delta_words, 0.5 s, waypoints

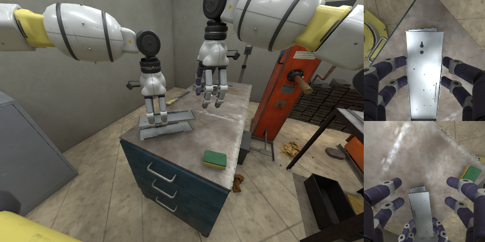R 127 250 565, 0 100 0, 10 0 -99, 115, tips 29 -70 235, 29 70 235, -29 70 235, -29 -70 234. L -129 360 545, 0 100 0, -21 0 98, 85, tips 29 55 234, 29 -56 234, -29 -55 234, -29 56 234. Camera 461, 0 58 82, 100 0 0

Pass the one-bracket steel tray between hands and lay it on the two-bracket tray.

R right 84 up 3 near 2 tipaway 0 open 1t500500500i500500500m500501500r500499501 L left 11 down 38 near 3 ccw 5 close 14t500478495i500532492m500532492r500468492
